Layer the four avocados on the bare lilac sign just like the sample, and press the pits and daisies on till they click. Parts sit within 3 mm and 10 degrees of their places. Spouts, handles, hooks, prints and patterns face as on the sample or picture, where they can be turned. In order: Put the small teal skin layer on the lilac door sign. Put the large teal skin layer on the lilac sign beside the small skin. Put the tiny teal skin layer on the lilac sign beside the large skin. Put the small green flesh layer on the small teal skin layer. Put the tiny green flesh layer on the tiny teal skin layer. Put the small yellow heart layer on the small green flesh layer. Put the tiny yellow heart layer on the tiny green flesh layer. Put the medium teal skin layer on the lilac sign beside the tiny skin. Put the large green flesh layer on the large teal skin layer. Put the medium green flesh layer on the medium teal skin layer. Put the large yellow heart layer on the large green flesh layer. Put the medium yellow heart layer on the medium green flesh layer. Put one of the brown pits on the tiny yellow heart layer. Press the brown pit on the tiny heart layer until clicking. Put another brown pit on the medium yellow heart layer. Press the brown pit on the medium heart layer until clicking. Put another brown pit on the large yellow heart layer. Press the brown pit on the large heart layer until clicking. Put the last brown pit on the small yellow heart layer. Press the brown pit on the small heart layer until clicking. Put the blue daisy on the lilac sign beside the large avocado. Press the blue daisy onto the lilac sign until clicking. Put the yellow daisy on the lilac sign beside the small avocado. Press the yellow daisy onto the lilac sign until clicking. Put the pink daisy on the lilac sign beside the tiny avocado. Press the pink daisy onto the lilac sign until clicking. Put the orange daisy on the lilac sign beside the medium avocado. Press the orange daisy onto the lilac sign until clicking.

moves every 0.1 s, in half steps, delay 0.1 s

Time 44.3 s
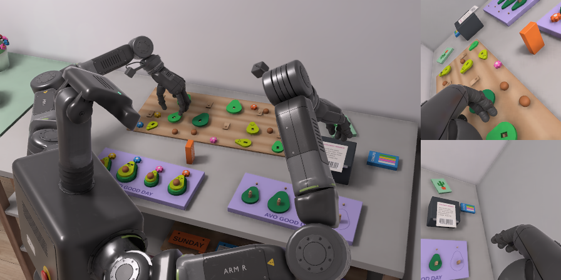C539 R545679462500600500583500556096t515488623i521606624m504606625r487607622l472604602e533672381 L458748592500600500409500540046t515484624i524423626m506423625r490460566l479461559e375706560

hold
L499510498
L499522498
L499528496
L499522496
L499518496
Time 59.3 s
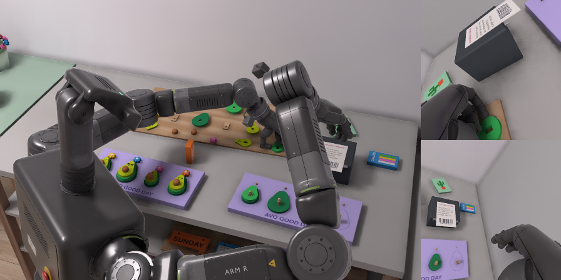C539 R545679462500600500583500556096t515488623i521606624m504606625r487607622l472604602e533672381 L539760551500600500401500513019t516477606i517430607m506456571r490460563l479461557e438715548

Li501507499m500500497r500500497l500500498
Lm500500497l500500498
Lm500500497r500500497l500499498
L498490499
L498474499m500500497r499499498l500499498
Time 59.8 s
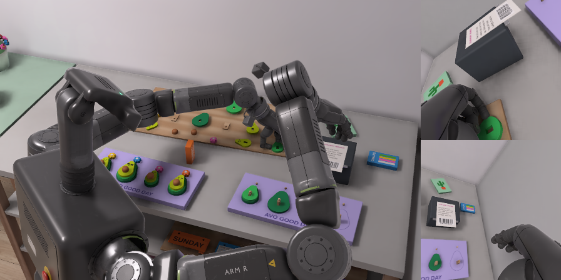C539 R545679462500600500583500556096t515488623i521606624m504606625r487607622l472604602e533672381 L539760551500600500401500513019t517477607i517430608m506456566r491460559l479460553e438715548

L499448498
L500420494
L502408479500502500500t500494498m500499499r500499499l500499499
L508408454500506500500e515454494
L512432426500508500500e520464490
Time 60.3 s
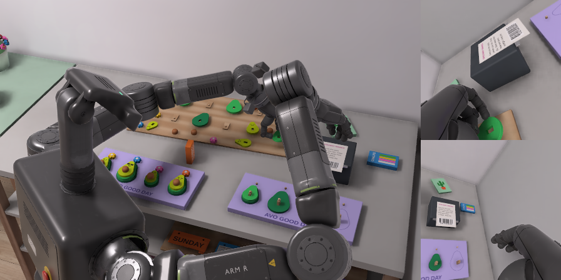C539 R545679462500600500583500556096t515488623i521606624m504606625r487607622l472604602e533672381 L539747550500600500401500514019t517477607i517431608m506456563r490459557l478459551e439709549

L517458404500510500500r500498499e525478485
L518486393500512500500
L519494391500512500500
L519498391500510500500
L519498389500510500500
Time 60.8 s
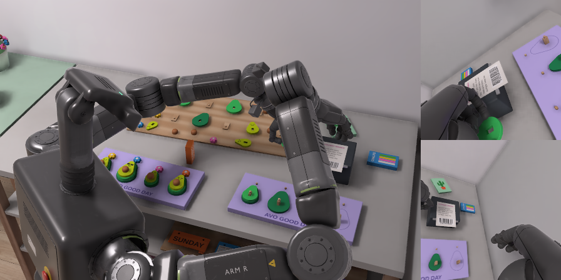C539 R545679462500600500583500556096t515488623i521606624m504606625r487607622l472604602e533672381 L544737527500600500403500522019t517477607i517431608m506455563r490457555l478458551e445704545

L519498389500512500500
L519496389499512498500e541494461
L518498393499510498500e541492459
L515498398499510498500
L513504413500510500500
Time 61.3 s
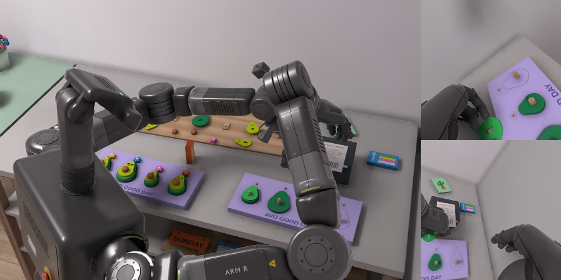C539 R545679461500600500583500556096t515488623i521606624m504606625r487607622l472604602e533672381 L549737499500600500405500532019t517477607i517431608m506455563r490457555l478458551e455703536

L512508430498508501500
L507514450
L503516472499502498500
L499512488
L497504497
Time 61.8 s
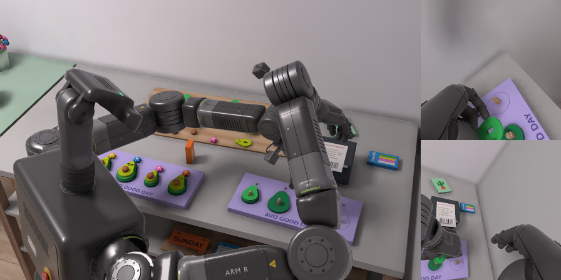C539 R546679461500600500583500556096t515488623i521606624m504606625r487607622l472604602e533672381 L552740482500600500407500537019t517477607i517431608m506455563r490457555l478458551e461705528

hold
L498498501
hold
L498500501
L498514501502502501500
L498530501
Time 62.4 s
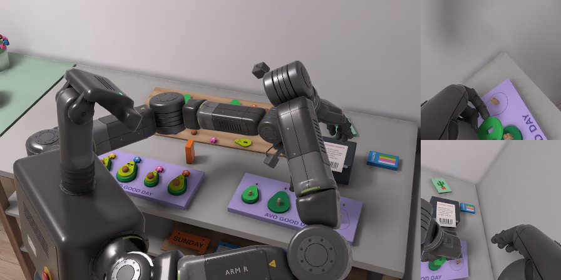C539 R545679461500600500583500556096t515488623i521606624m504606625r487607622l472604602e533672381 L552741482500600500407500537019t517477607i517431608m506455563r490457555l478458551e461705528

L498538501502500501500
L498534501502500499500
L498524499
L496518499
L496512501
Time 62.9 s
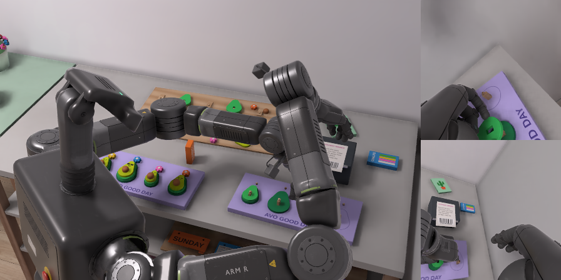C539 R546679461500600500583500556096t515488623i521606624m504606625r487607622l472604602e533672381 L552750482499600502407499538019t517477607i517431608m506455563r490457555l478458551e461709527

L496510501
L498510501
L498512501e501500498
L498516501
L496516501t500496498i500505498
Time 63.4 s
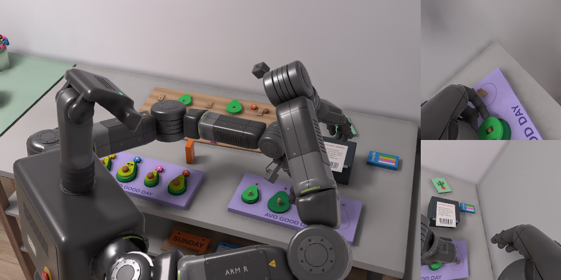C539 R545679461500600500583500556096t515488623i521606624m504606625r487607622l472604602e533672381 L552753482500600502407499538019t517477607i517431608m506455563r490457555l478458551e461711527

Lt500499499i500502499
L498502501t500501500i500499500
Lt500502500i500499500
Lt500503500i500498500
Lt500503500i500498500
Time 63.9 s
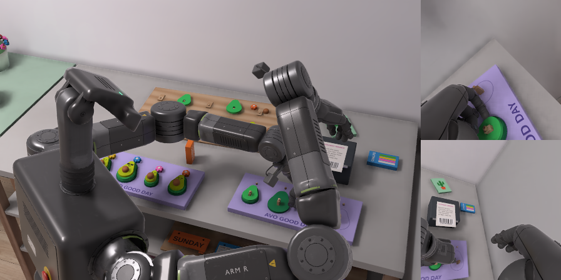C539 R545679461500600500583500556096t515488623i521606624m504606625r487607622l472604602e533672381 L552756482500600502407499538021t517478607i517429608m506455563r490457555l478458551e460712527

Lt499503500i500497500
Lt499501500i499497500m500501504r500502504l500502503
Lm500502507l500501503
Li500499500m500501509r500502507l501502506
Lr500500504l500501504
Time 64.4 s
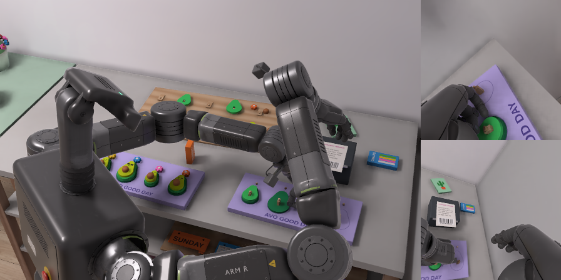C539 R545679461500600500583500556096t515488623i521606624m504606625r487607622l472604602e533672381 L552756482500600502407499538025t516481607i516425608m506457566r490458558l478459553e460712527

Lm500499504r500500504l500500503
Ll500500502
Lm500500502r500500502
L496486501r500500502
L495470505500498500500l501500501
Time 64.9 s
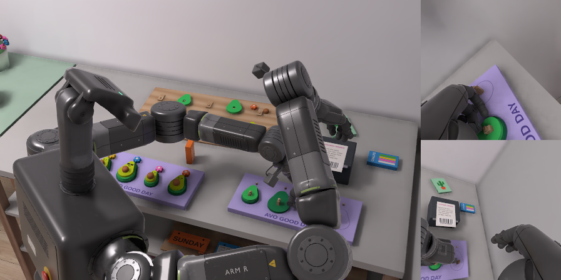C539 R545679461500600500583500556096t515488623i521606624m504606625r487607622l472604602e533672381 L552756482500600502407499538025t516481607i517425608m506456574r490459564l478460558e460712527

L488454522500490500500r500501501
L474446549500480500500r500501501
L459454576500468500500t500501500i499499500l500501501
L450470595500460500500
L446488603500456500500i500499500e439490563
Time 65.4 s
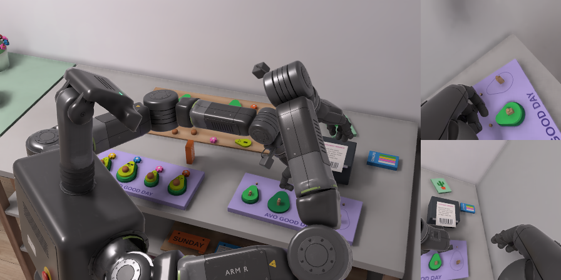C539 R545679461500600500583500556096t515488623i521606624m504606625r487607622l472604602e533672381 L546745493499600502402499522026t516482607i516425608m506457574r490460566l479461559e456707534

L446496604500456500500e437492557
L444498605498456501500e437496551
L444498605498456501500e436500547
L444498605500456500500e439500540
L446498604500456500500e441498535
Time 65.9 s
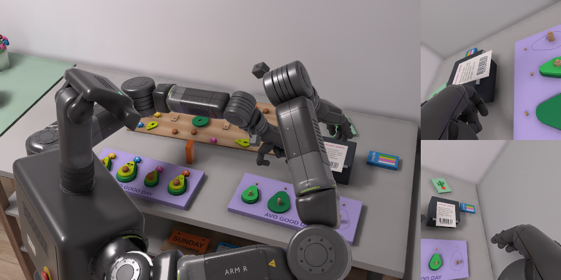C539 R545679461500600500583500556096t515488623i521606624m504606625r487607622l472604602e533672381 L533745520499600500401499483027t516482607i516424608m506457574r490460566l479461560e440706548

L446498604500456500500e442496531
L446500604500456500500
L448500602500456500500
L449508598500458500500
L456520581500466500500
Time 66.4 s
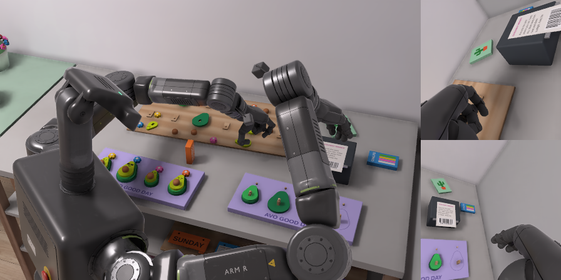C539 R545679462500600500583500556096t515488623i521606624m504606625r487607622l472604602e533672381 L520745546500600500415500447027t516482607i516424608m506457574r490460566l479461560e425706556

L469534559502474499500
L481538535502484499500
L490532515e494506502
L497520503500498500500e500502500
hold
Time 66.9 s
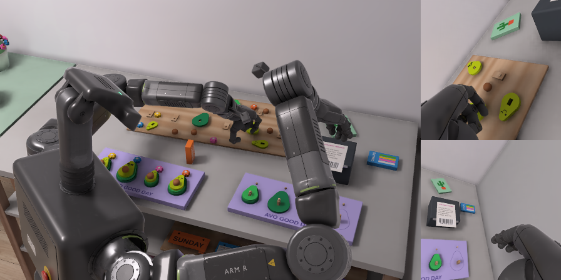C539 R545679462500600500583500556096t515488623i521606624m504606625r487607622l472604602e533672381 L515753558500600500425500434027t516482607i516424608m506457574r490460566l479461560e418709559

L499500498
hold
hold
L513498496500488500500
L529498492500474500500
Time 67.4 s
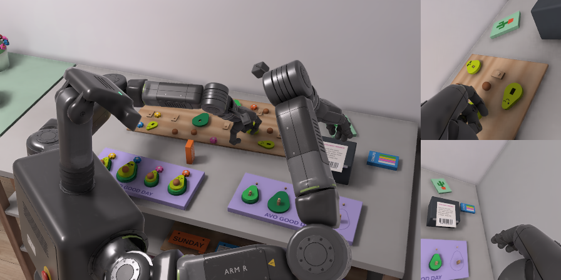C539 R545679462500600500583500556096t515488623i521606624m504606625r487607622l472604602e533672381 L515754558500600500425500433027t516482607i516424608m506457574r490460566l479461560e418709559

L549496488500460500500
L559496488502450499500
L559496488502450499500
L551498488501456502500
L536498494500466500500
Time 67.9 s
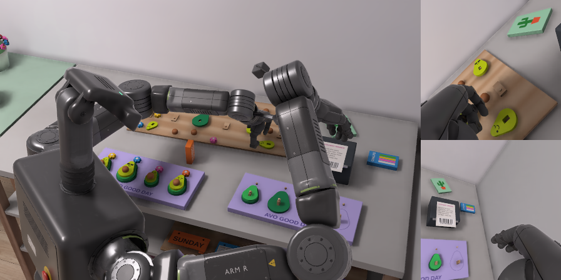C539 R546679462500600500583500556096t515488623i521606624m504606625r487607622l472604602e533672381 L528754555500600500455500411027t516482607i516424608m506457574r490460566l479461560e436709550

L524498495502478499500
L510496499502488499500
hold
hold
hold
L499508502
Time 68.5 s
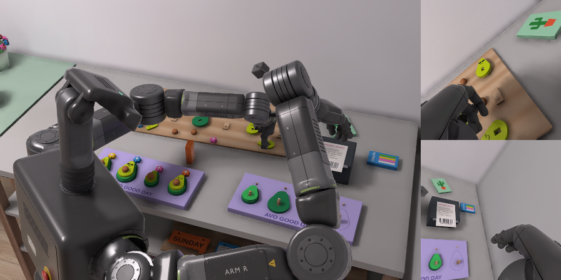C539 R545679462500600500583500556096t515488623i521606624m504606625r487607622l472604602e533672381 L532754555500600500468500405027t516482607i516424608m506457574r490460566l479461560e445709544

L499520504500498500500
L499524504
L499520502
L498516501e501502498
L498514501
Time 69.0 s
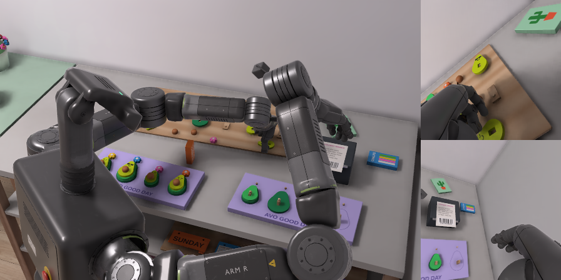C539 R545679462500600500583500556096t515488623i521606624m504606625r487607622l472604602e533672381 L532759555500600500469500405027t516482607i516424608m506457574r490460566l479461560e446711543

L498506501
L498504499
hold
L498500499t501494500i501505500
hold
Li500505500
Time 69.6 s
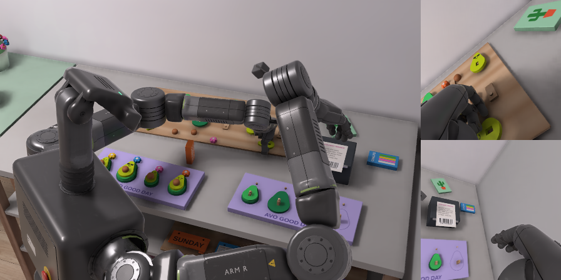C539 R545679462500600500583500556096t515488623i521606624m504606625r487607622l472604602e533672381 L533760556500600500469500405026t516481607i516424607m506457574r490460566l479461560e446711543

Li500505500
Li500505500
Lt499504500i500501500
Lt499501499i500501499m500500499r500500499l500500499
Lt500498499i501503499m500500497r500500497l501500497
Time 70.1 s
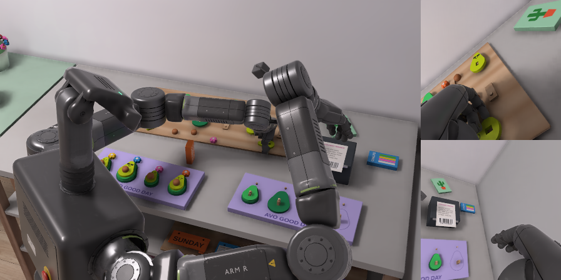C539 R545679462500600500583500556096t515488623i521606624m504606625r487607622l472604602e533672381 L533760555500600500469500405020t517478607i517430608m506457574r490460566l479461560e446711543

Lt501494498i501507498
Lm500500497r500500497l501499497
Lt501494499i501506499m500500497r500500497l501499497
Lt500494499m500500497r500500497
Lm500500497r500500497l500500498
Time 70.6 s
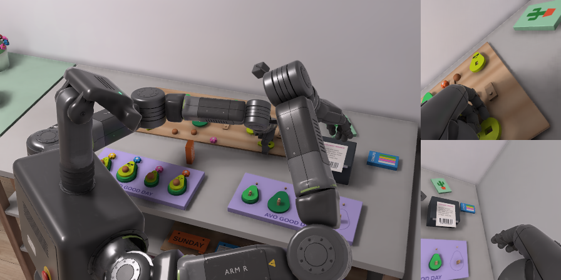C539 R545679462500600500583500556096t515488623i521606624m504606625r487607622l472604602e533672381 L532760555500600500469500405018t517477606i517431607m506457570r490460562l479460556e446711543

Li501506498m500500497r500500497l500500498
Lm500500497l500500498
L498496501
L498482501m500500497r499499498l500499499
L498462499
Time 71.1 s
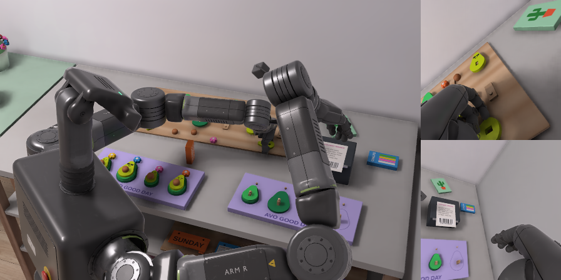C539 R545679462500600500583500556096t515488623i521606624m504606625r487607622l472604602e533672381 L532760555500600500469500405018t517477607i518431607m506456566r491460558l479460553e446711543

L495432489499508498500
L491416476500518500500m500499499r500499499l500499499
L484420457500536500500
L478442438500550500500e466476526
L475468426500560500500r500498499e460488528
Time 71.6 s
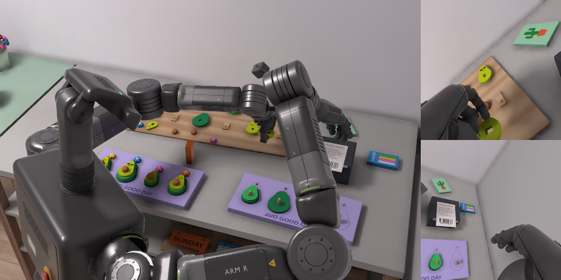C539 R545679461500600500583500556096t515488623i521606624m504606625r487607622l472604602e533672381 L531745551500600500457500410018t517477607i518431607m506456563r490459557l478459551e443705546

L476486424498562501500e463498525
L476496422498564501500
L476496422498564501500
L476496422500564500500
L473500420500564500500
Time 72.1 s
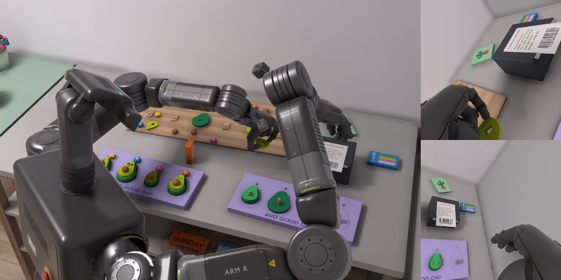C539 R545679462500600500583500556096t515488623i521606624m504606625r487607622l472604602e533672381 L525741532500600500417500445018t517477607i518431607m506456563r490457556l478458551e434704552

L474500422498562501500
L474498422498564501500e485502506
L476498422498564501500
L476498424498562501500
L478498429498558501500
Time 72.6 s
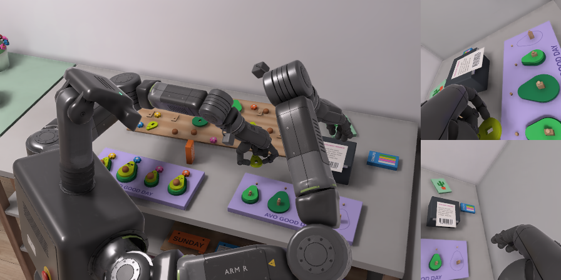C539 R545679462500600500583500556096t515488623i521606624m504606625r487607622l472604602e533672381 L519741512500600501400500497018t517477607i518431607m506456563r490457556l478458551e429706554

L481498439500550500500
L485498454500538500500
L489498468498526499500
L493498483
L496498493498504501500
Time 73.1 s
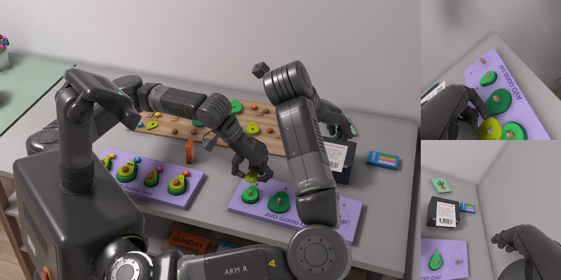C539 R545679462500600500583500556096t515488623i521606624m504606625r487607622l472604602e533672381 L515741498500600500407500536018t517477607i518431607m506456563r490457556l478458551e431708553

hold
hold
hold
L498512501502500499500
L498528501
L496536499502498499500
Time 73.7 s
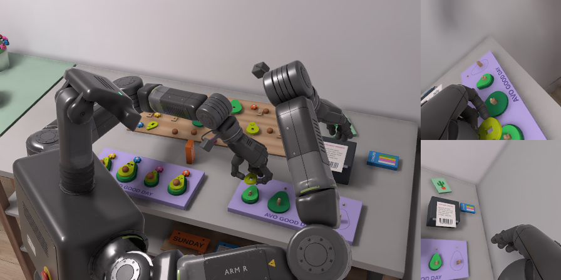C539 R545679462500600500583500556096t515488623i521606624m504606625r487607622l472604602e533672381 L515742497500600500407500538018t517477607i518431607m506456563r490457556l478458551e431708553

L496534499502498499500
L498528501e499508498
L498522501
L498514501
L498510499
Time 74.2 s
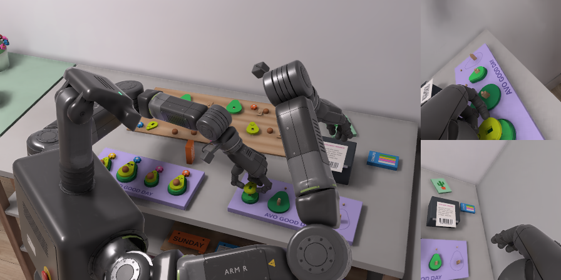C539 R545679462500600500583500556096t515488623i521606624m504606625r487607622l472604602e533672381 L515750498500600501407500537018t517477607i518431607m506456563r490457556l478458551e430711553

L498508501
L498508501
L498510501
L499510498t500496498i500505498
L498508499t500499500i500502500
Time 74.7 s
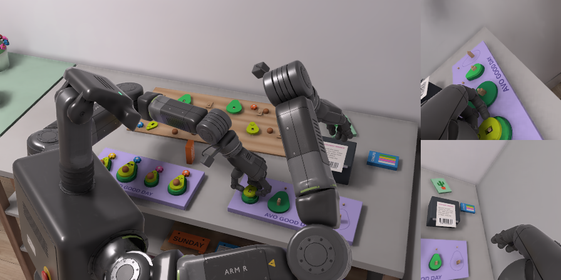C539 R545679462500600500583500556096t515488623i521606624m504606625r487607622l472604602e533672381 L515753498500600501407500537018t517477607i518431607m506456563r490457556l478458551e430713553

Lt500501500i500499500
Lt500502500
Lt500502500i500498500
Lt500503500i500498500
Lt500504500i500496500
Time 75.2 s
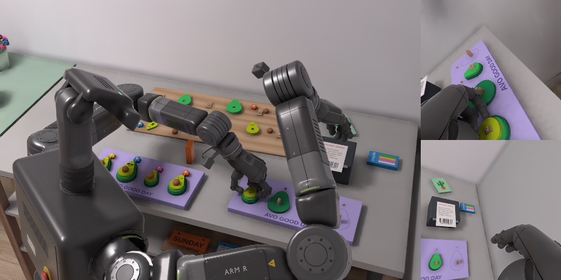C539 R545679462500600500583500556096t515488623i521606624m504606625r487607622l472604602e533672381 L515754497500600501407500537021t517478607i517429608m506456563r490457556l478458551e430714553

Lt500502500
Lm500501504r500501502l500501502
Li499499500m500501507r500502506l500502505
Lm500501507r500501505l500501504
Lm500500506r500501503
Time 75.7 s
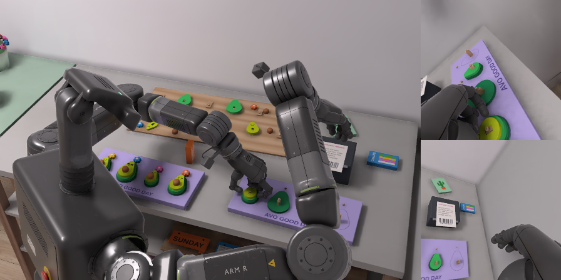C539 R545679462500600500583500556096t515488623i521606624m504606625r487607622l472604602e533672381 L514754497500600501407500537025t517481607i517425608m506457567r490458558l478460553e429714553

Lm500500504r500500502l501501503
Lm500500503r500500502
Lr500500502l501501503
Lr500500502
Lr500500502l500500502e502484501
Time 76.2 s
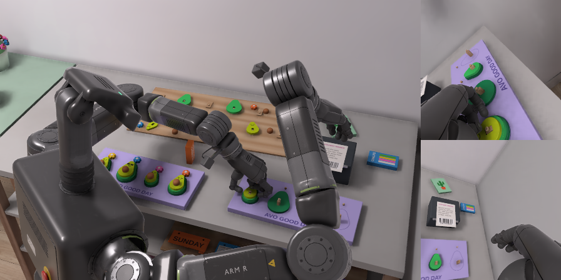C539 R545679462500600500583500556096t515488623i521606624m504606625r487607622l472604602e533672381 L515754497500600501407500537025t517481607i516425608m506457574r490459563l479461558e429714553

Le504460505
Lr500501501e504442507
Lr500501501e504438505
L498498501500500500500e504438501
Le506436498
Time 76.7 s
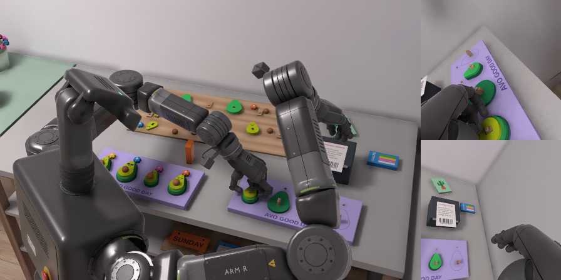C539 R545679462500600500583500556096t515488623i521606624m504606625r487607622l472604602e533672381 L515754497500600501407500537025t517481607i516425608m506457574r490460566l479461560e430704554

Le505438496
Lm500500501
Le503480497
hold
hold
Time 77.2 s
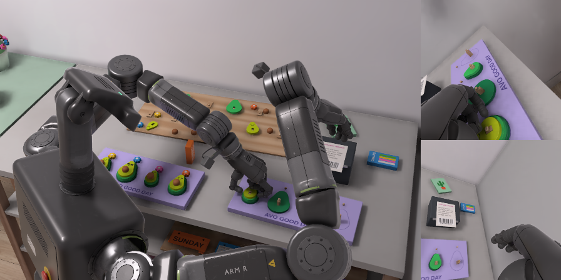C539 R545679462500600500583500556096t515488623i521606624m504606625r487607622l472604602e533672381 L515754498500600501407499537025t517481607i516425608m506457574r490460566l479461560e431692554

hold
L496480501500498500500
L491460507500494500500
L476444525500480500500
L459442545500462500500
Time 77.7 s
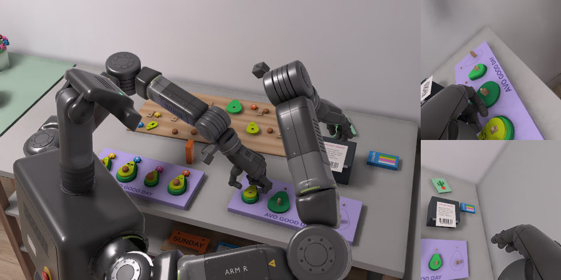C539 R545679462500600500583500556096t515488623i521606624m504606625r487607622l472604602e533672381 L514750498500600501406499534025t517481607i516425608m506457575r490460566l479461560e430690554

L443458564500446500500t500497499i501503499m500500499l500500499
L436478574500438500500t500499499i500501500m500499500l501500500e431482520
L432494577500436500500t500498499i500502499m500500499l500500499e430490518
L434496577500436500500t500501500i500499500m500500501l500500501
L432498577500436500500
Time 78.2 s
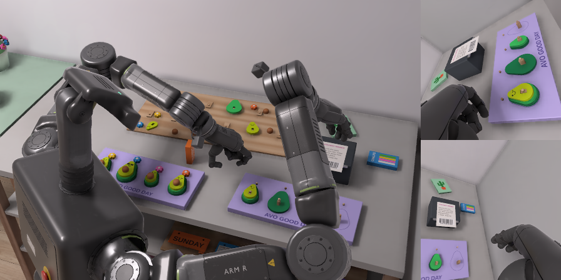C539 R545679462500600500583500556096t515488623i521606624m504606625r487607622l472604602e533672381 L499742516500600501401500486022t517479606i517427607m506456574r490460566l479461559e414685559

L432500577501434502500i500499501
L432500577501434502500
L432498575501436502500m500500499l500500499e451502503
L432498575500436500500e451500501
L432498575500434500500e454502500
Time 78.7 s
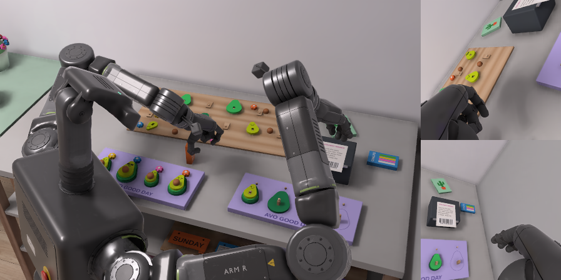C539 R545679462500600500583500556096t515488623i521606624m504606625r487607622l472604602e533672381 L483743535500600500424500435024t517480606i517426608m506457574r490460566l478461560e398686562

L432498577501434502500e460502499
L432500577501436502500
L434498577501436502500
L432500575501434502500
L434498575502436501500
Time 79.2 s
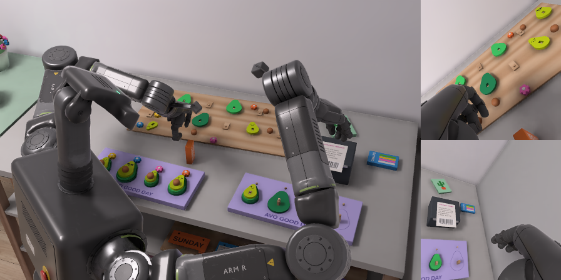C539 R545679462500600500583500556096t515488623i521606624m504606625r487607622l472604602e533672381 L466742555500600499471499404024t517480606i517426608m506457574r490460566l478461559e386688562

L434498575502436501500
L432498577501434502500
L434500575500436500500e476500496
L435510572500438500500
L441520564502444499500
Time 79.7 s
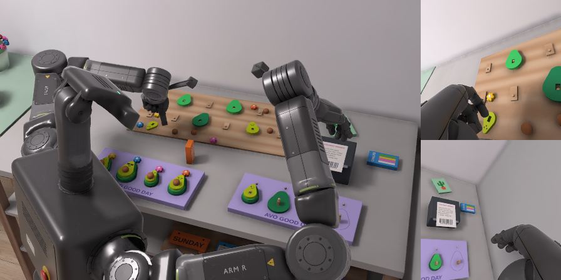C539 R545679462500600500583500556096t515488623i521606624m504606625r487607622l472604602e533672381 L450743575500600499527499404024t517480606i517426608m506457574r490460566l478461559e379690561

L456536550502456501500
L471544531502472501500
L485540515501486502500
L495528504
L499514498
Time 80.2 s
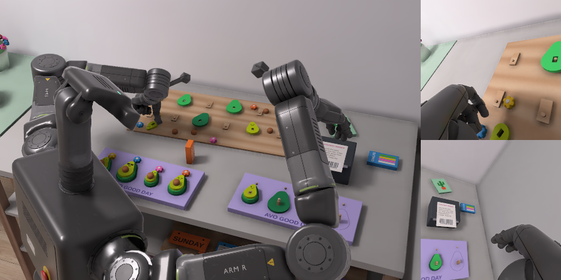C539 R545679462500600500583500556096t515488623i521606624m504606625r487607622l472604602e533672381 L441752585500600500553500415024t517480606i517426608m506457574r490460566l478461559e377693561

hold
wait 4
L501496496
hold
hold
L501496498
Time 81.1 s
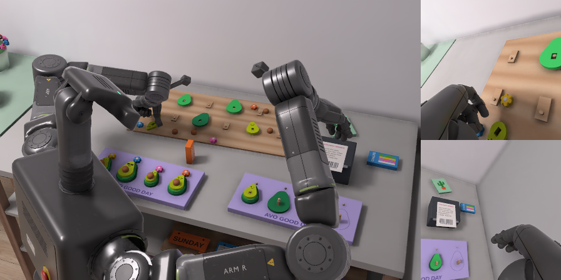C539 R545679462500600500583500556096t515488623i521606624m504606625r487607622l472604602e533672381 L441754585500600500553500415024t517480606i517426608m506457574r490460566l478461559e377694561

hold
hold
L498508501
L496518501500498500500
L494522502
L498520501
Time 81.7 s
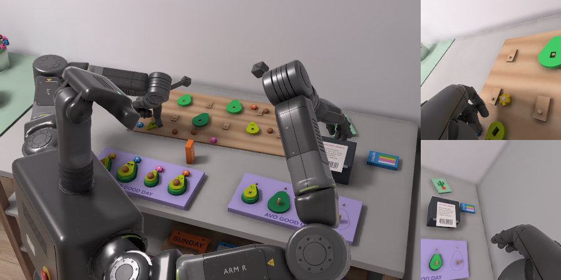C539 R545679462500600500583500556096t515488623i521606624m504606625r487607622l472604602e533672381 L441756585500600500553500415024t517480606i517426608m506457574r490460566l478461559e377694561

L500516500
L499514498
hold
hold
hold
